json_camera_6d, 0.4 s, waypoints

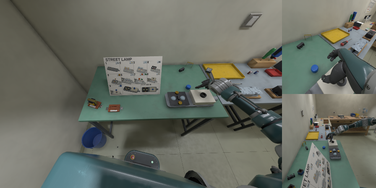R 446 -66 705, -25 16 95, 85 -44 30, 62, tips 15 9 124, 24 87 126, 6 85 125, -10 41 65, -22 39 59. Base. Camera 1512, 0 -57 -82
{"arm": {"position": [0.446, -0.066, 0.705], "rotation": [-0.470, -0.882, 0.027, 0.847, -0.442, 0.297], "gripper": 0.062, "thumb": [0.015, 0.009, 0.124], "index": [0.024, 0.087, 0.126], "middle": [0.006, 0.085, 0.125], "ring": [-0.010, 0.041, 0.065], "little": [-0.022, 0.039, 0.059]}, "base": [0.000, 0.000, 0.000]}

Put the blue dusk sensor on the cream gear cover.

{"arm": {"position": [0.427, -0.076, 0.763], "rotation": [-0.583, -0.801, 0.137, 0.787, -0.514, 0.343], "gripper": 0.049, "thumb": [0.015, 0.020, 0.123], "index": [0.024, 0.078, 0.125], "middle": [0.006, 0.079, 0.124], "ring": [-0.010, 0.041, 0.065], "little": [-0.022, 0.039, 0.058]}, "base": [0.001, 0.000, 0.000]}
